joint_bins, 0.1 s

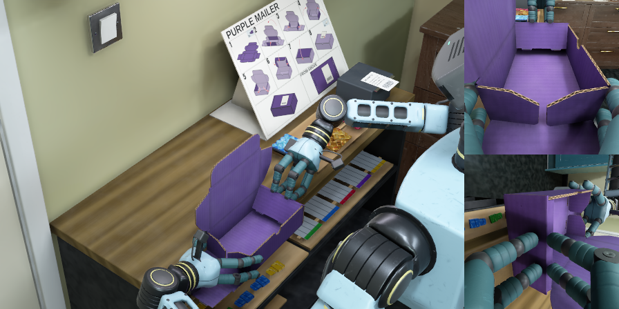R joints 45 44 -56 94 110 -63 -68, 463 -51 855, -8 83 -55, -6 55 84, 7, tips 19 -11 128, 19 13 128, -19 13 128, -19 -7 127. L joints 6 35 -9 94 107 -77 8, 443 146 828, 8 -95 -29, -100 -9 1, 112, tips 18 69 130, 19 -67 130, -19 -69 130, -19 69 130. Torso joints 631. Base. Camera -275 907 1879, 54 -58 -61, -73 -69 1

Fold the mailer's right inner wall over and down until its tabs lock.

129 128 127 127 127 127 127 49 128 128 128 128 129 128 128 129 128 128 130 127 128 128 128 128 128 128 128 239 128 128 128 128 127 128 128 128 128 128 128 128 128 128 128 128
